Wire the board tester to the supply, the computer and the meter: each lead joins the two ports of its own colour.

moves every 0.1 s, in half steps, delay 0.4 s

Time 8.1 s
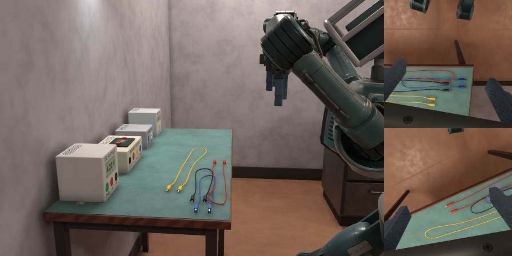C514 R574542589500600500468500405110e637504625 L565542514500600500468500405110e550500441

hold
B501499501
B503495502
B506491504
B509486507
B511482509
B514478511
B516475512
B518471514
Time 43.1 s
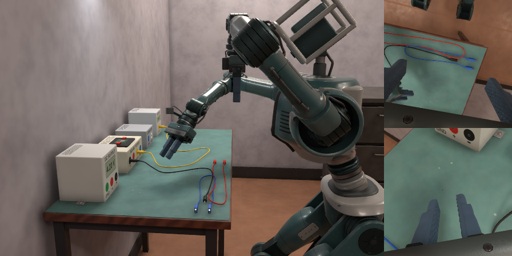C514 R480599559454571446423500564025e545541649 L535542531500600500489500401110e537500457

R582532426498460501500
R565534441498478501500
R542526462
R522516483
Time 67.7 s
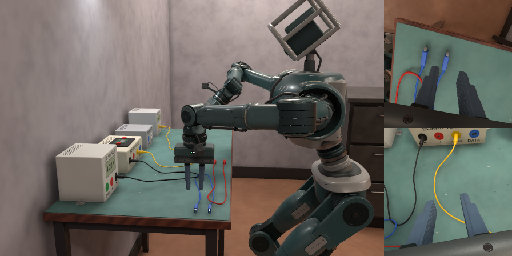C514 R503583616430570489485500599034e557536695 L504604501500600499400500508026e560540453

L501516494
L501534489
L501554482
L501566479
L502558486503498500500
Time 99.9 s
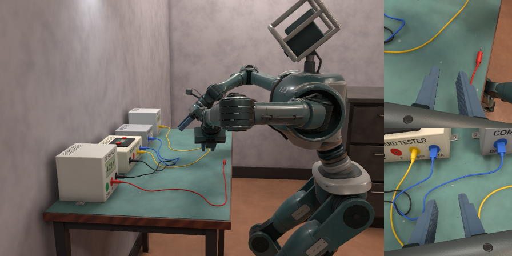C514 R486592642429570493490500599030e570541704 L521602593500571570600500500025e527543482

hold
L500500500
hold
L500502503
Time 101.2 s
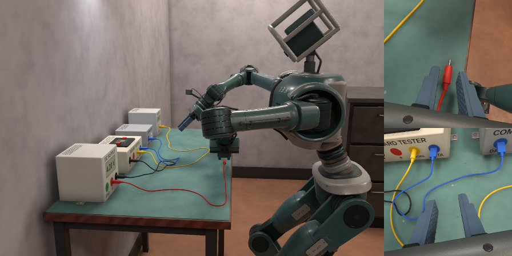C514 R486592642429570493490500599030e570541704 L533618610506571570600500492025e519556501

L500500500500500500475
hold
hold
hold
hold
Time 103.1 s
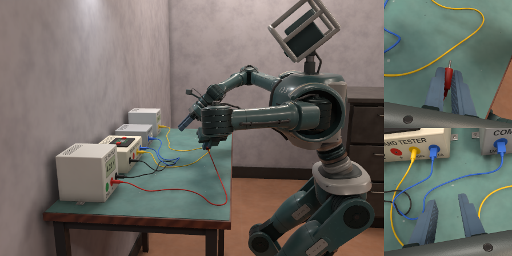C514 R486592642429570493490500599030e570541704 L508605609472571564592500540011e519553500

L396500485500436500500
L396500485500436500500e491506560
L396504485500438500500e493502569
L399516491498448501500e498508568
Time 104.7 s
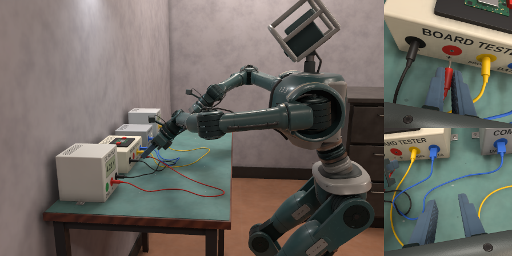C514 R486592642429570493490500599030e570541704 L450612603430571507510501599011e516562530

L484498502500500503500
L482498504
L480498503501500504500
L480496503
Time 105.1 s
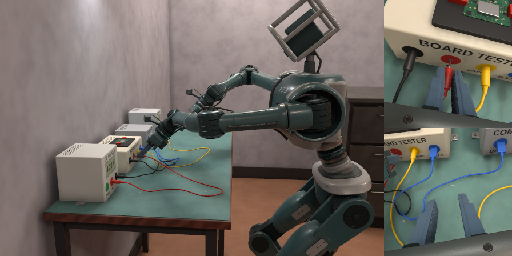C514 R486592642429570493490500599030e570541704 L446612603430571507510500599011e517562532

L477496503
L481496502
L483496501
L493498501501500502500
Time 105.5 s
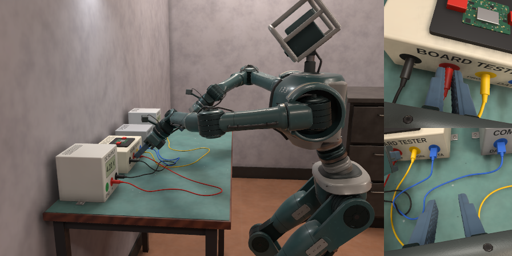C514 R486592642429570493490500599030e570541704 L444612603430571507510500600011e517562534

L503500500
L504500499
L503500500500502500500
hold
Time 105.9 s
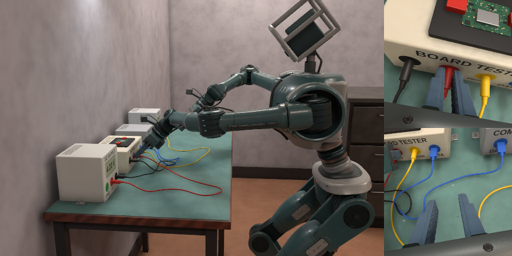C514 R486592642429570493490500599030e570541704 L444612603430571507510501600011e517562534

hold
L501500502500500500514
L503498500
L512480499
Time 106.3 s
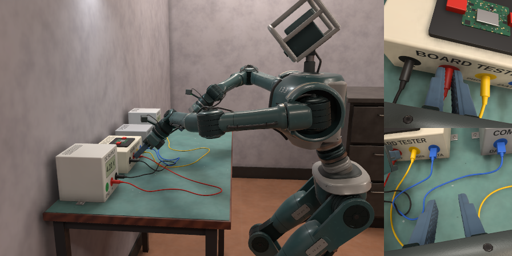C514 R486592642429570493490500599030e570541704 L444612603430571507511500599011e517562534

L526454497499500498526
L555428495
L577422491500500500532
L595434489
L604448487499500498523
L585466489499500498500e500474477
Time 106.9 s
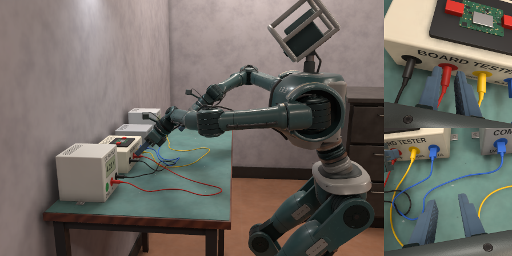C514 R486592642429570493490500599030e570541704 L446607603430571507511501599024e516559532

L558476493e500478484
Re500504500 L529490495
L509498498
hold
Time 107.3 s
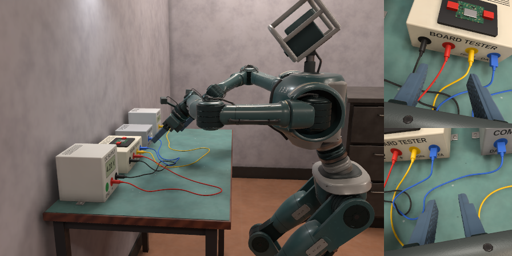C514 R486592642429570493490500599030e570541704 L469591601430571508511500599064e515550522

hold
hold
hold
hold
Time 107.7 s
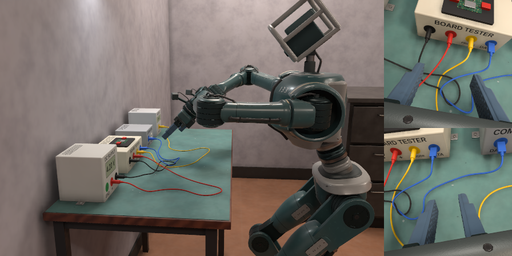C514 R486592642429570493490500599030e570541704 L474589600430571508511500599065e516550521

hold
hold
hold
hold
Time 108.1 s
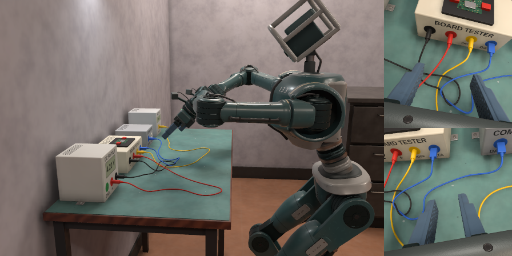C514 R486592642429570493490500599030e570541704 L474589600430571507511500599065e516550521

hold
hold
hold
hold
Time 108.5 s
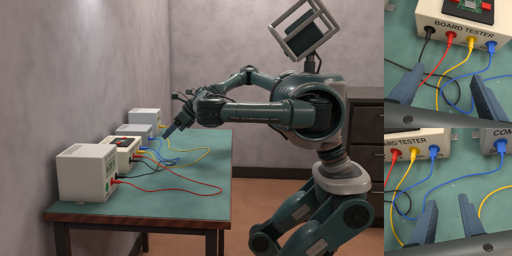C514 R486592642429570493490500599030e570541704 L474589600430571507511501599065e516550521

done
